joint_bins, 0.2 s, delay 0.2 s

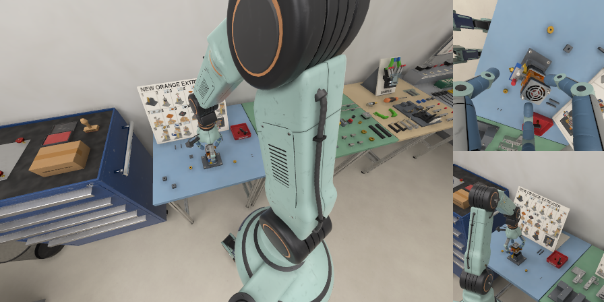R joints 5 12 122 1 38 19, 384 -33 126, 0 0 -100, 91 -41 0, 74, tips 0 -60 147, 32 18 147, -32 19 146. Torso joints 287. Base. Camera 28 164 678, 45 -36 -82, -63 -77 0

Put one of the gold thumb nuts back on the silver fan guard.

128 125 126 128 133 128 132 128 128 128 128 128 128 128 128 128 128 128 128 128
